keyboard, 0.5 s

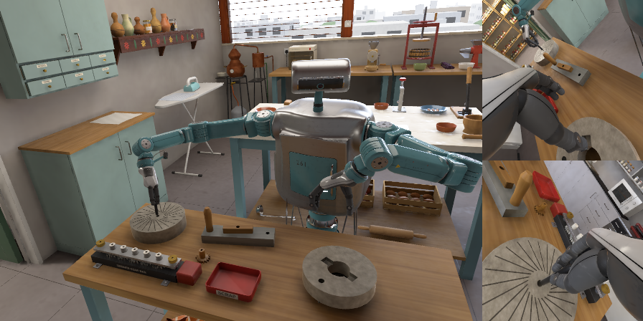R -384 630 1099, -1 100 -2, 29 -2 -96, 4, tips 15 36 124, 22 54 125, 5 56 125. L 237 532 818, 0 100 0, 88 0 -47, 82, tips 15 2 125, 21 -96 125, 4 -96 125. Base. Camera 756, -3 40 92, 100 7 0

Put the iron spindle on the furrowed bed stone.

R> d1 f13 x4
